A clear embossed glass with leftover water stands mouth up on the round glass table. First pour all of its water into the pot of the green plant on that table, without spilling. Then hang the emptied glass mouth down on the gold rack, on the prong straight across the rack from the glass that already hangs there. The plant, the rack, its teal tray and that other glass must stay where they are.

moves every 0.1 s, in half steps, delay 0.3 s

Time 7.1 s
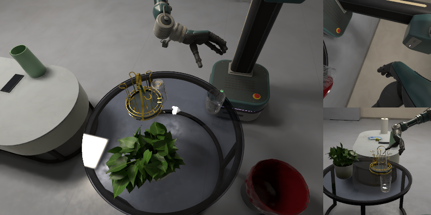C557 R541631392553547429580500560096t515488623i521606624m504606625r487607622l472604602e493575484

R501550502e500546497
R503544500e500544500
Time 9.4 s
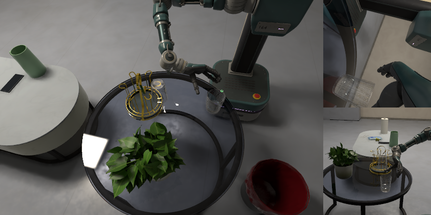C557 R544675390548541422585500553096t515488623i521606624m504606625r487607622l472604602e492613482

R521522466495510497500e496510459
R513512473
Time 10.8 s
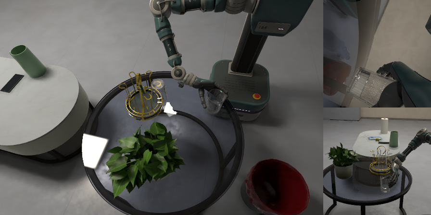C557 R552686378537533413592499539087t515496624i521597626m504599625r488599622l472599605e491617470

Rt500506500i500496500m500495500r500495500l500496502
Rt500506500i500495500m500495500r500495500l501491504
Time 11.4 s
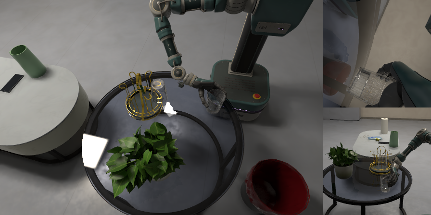C557 R552686379537533413592499539071t515503624i521588625m504590625r488590622l472594607e491617470

Rt500511501i500497500m500499500r500499500l500496501
Rt501528499i500489499m500495499r500498500l500493502
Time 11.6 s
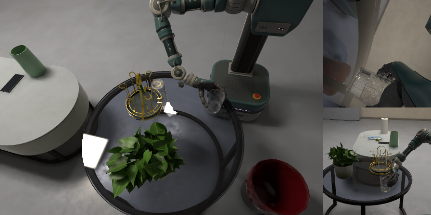C557 R552686378537533413592499539070t516501624i521586625m504587625r488587622l472589609e491617470

Rt502543494i500480498m500491499r500496500l500493502
Rt503545491i500477497m500488498r500494500l500496501
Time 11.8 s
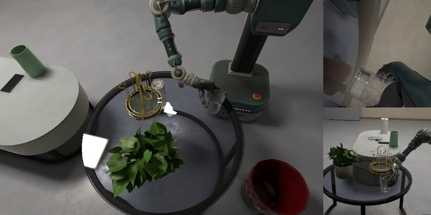C557 R552686378537533413592499539070t515501624i521586625m504586625r488586622l472595607e491617470

R501490502t502545491m500487498r500493500
R500474500i499476497
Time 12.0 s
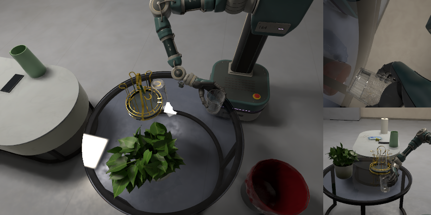C557 R552686378537533413592499539067t516503624i521586625m504587625r488587622l472590609e491617470

R500454500
R500438497498502501500t499544491
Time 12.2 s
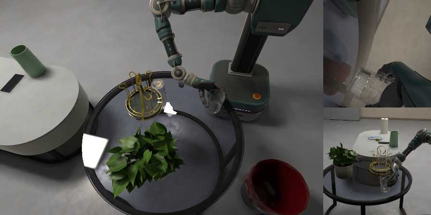C557 R552686378537533413592500539066t516504624i521586625m504586625r487587622l472589609e491617470

R498428494
R493424492500502500500t498544491l501499500
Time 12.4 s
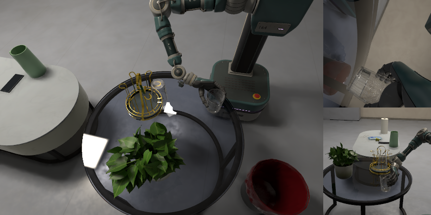C557 R552682378537533413592499539066t519505625i521586625m504586625r487586622l472588609e491616472

R492428491500502500500
R492436491500504500500t497544491m501487498r501494499
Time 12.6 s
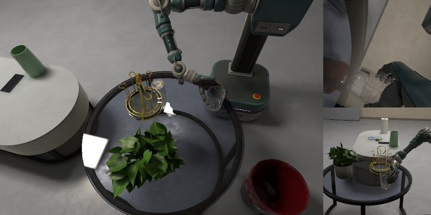C557 R551676378536533413592500538066t519505625i520586625m504586625r487586622l472588609e491614476

R495452494
R499476498
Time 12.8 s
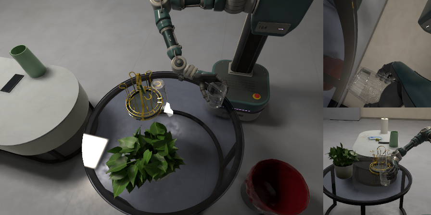C557 R550668377535533412593500537066t518505625i520586625m504586625r487586622l472587609e492613479

Rt496544491i500476497
hold
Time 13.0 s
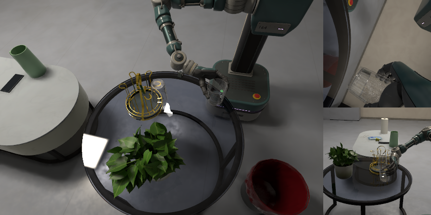C557 R549662376534533412593500536066t518505625i520586625m504586625r487585622l473588609e492612481

hold
hold
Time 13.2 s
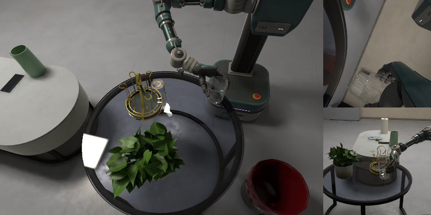C557 R549660375534533412593500536066t518505625i520586625m504586625r487586621l473588609e492612481

hold
R502498499
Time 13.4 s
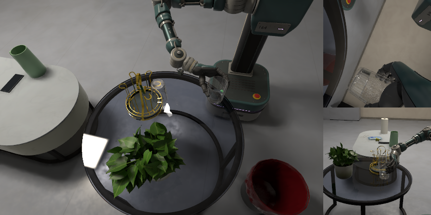C557 R549660375534533412593500536066t517505625i521586625m504586625r488586621l473588609e492612481

hold
hold
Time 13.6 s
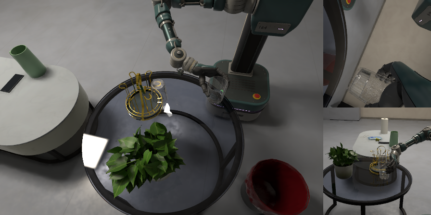C557 R549660375534533412593500536066t517505625i521586625m504586625r488586621l473588609e492612481

R501498502
hold
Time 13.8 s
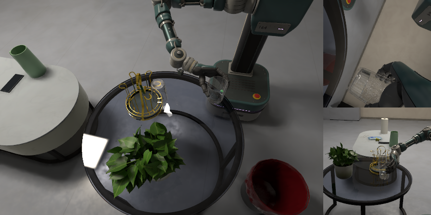C557 R549660375534533412593500536066t517505625i521586625m504586625r488586621l473588609e492612480

R497496500t496544490r501493500
R481482487503506497500
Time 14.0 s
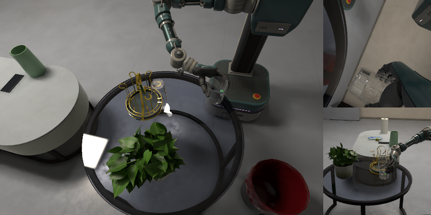C557 R549660375534533412593500536066t517505625i521586625m504586625r488586621l473588609e492612480

R462464472506512495500
R448450458510518494500
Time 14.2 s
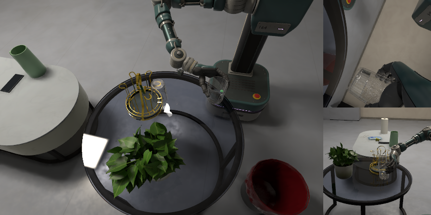C557 R549660375534533412593500536066t517505625i521586625m504586625r488586621l473588609e492612480

R438446450513520491500
R436442444514522488500
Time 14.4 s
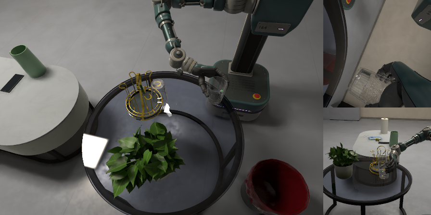C557 R546658373532534411594498533066t516504624i521585625m504586625r488586622l473589609e492612480

R436444441515522487500
R438444437517522486500
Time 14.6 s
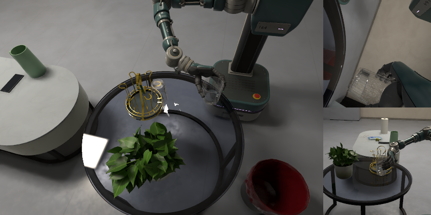C557 R540653368527537411596494527066t515504624i521585625m504586625r488586622l473589609e492611479

R438446434518522484500
R441446432520524483500
